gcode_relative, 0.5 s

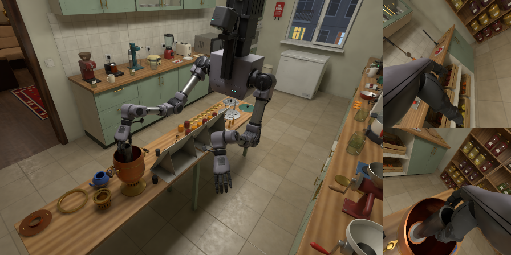R 694 -260 336, 0 -1 -100, 90 43 0, 64, tips 15 7 124, 24 86 125, 5 87 125, -11 40 66, -27 38 59. L 540 286 319, 4 25 -97, -83 -53 -17, 96, tips 15 12 123, 26 -105 124, 5 -106 125, -16 -106 122, -40 -102 103. Base. Camera 1188 607 1117, -65 -52 -55, -64 77 4

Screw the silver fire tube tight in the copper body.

T1 G91 G1 X-0.3 Y-0.6 Z0.4 A-0.3 B0.0 C32.5 S49.8
T1 M100 (thumb) 0.1 2.5 0.1
T1 M100 (index) -0.9 -9.7 0.0
T1 M100 (middle) 0.0 -10.1 -0.3
